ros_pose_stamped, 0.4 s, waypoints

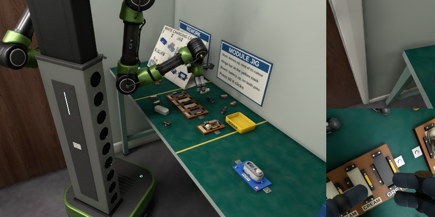R 267 -435 921, -6 -23 -97, -83 -52 18, 27, tips 0 -22 129, 12 21 130, -12 22 130. L 304 268 948, 67 47 -57, 58 -82 0, 126, tips 0 75 145, 12 -74 147, -12 -74 147. Base. Camera -815 -770 1551, 75 37 -55, 45 -89 1
right_pose: {position: {x: 0.2673, y: -0.4351, z: 0.9211}, orientation: {x: 0.872, y: -0.475, z: 0.027, w: 0.116}}
right_gripper: {position: 0.0266}
right_thumb: {thumb_x: 0.0000, thumb_y: -0.0224, thumb_z: 0.1293}
right_index: {index_x: 0.0115, index_y: 0.0210, index_z: 0.1302}
right_middle: {middle_x: -0.0115, middle_y: 0.0215, middle_z: 0.1301}
left_pose: {position: {x: 0.3039, y: 0.2684, z: 0.9482}, orientation: {x: -0.846, y: -0.268, z: -0.440, w: 0.138}}
left_gripper: {position: 0.1261}
left_thumb: {thumb_x: 0.0000, thumb_y: 0.0752, thumb_z: 0.1454}
left_index: {index_x: 0.0115, index_y: -0.0741, index_z: 0.1465}
left_middle: {middle_x: -0.0115, middle_y: -0.0741, middle_z: 0.1465}
base: {forward: 0.0000, left: 0.0000, turn_left: 0.000}

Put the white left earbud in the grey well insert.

right_pose: {position: {x: 0.3451, y: -0.3218, z: 0.9215}, orientation: {x: 0.959, y: -0.263, z: 0.101, w: -0.011}}
right_gripper: {position: 0.0267}
right_thumb: {thumb_x: 0.0000, thumb_y: -0.0224, thumb_z: 0.1292}
right_index: {index_x: 0.0115, index_y: 0.0211, index_z: 0.1302}
right_middle: {middle_x: -0.0115, middle_y: 0.0216, middle_z: 0.1301}
left_pose: {position: {x: 0.3039, y: 0.2684, z: 0.9482}, orientation: {x: -0.845, y: -0.268, z: -0.441, w: 0.139}}
base: {forward: -0.0001, left: -0.0001, turn_left: 0.000}
